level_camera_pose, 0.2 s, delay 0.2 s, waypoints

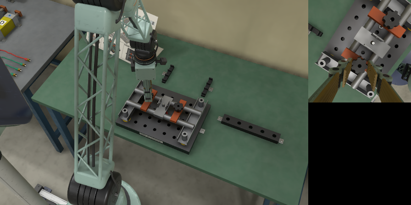R -76 1215 908, 0 100 0, 1 0 -100, 44. Base. Camera 1368, -3 82 57, 100 4 0
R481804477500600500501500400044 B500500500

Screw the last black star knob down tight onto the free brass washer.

R481804477501600500438500422033
